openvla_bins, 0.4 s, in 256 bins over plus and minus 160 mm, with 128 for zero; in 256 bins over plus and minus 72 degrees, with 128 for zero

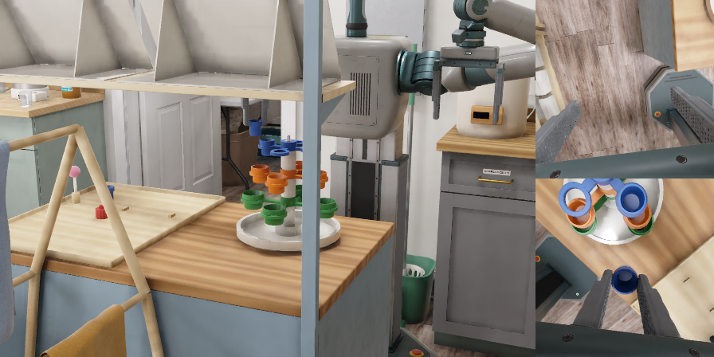R -32 -150 1914, 0 96 26, -97 7 -23, 36. L 475 -150 1784, 1 97 26, -91 -10 40, 128. Base. Camera 618, 0 -97 -26

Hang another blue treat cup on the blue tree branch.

185 123 86 128 128 128 0 128 128 128 128 128 128 255 128 128 128
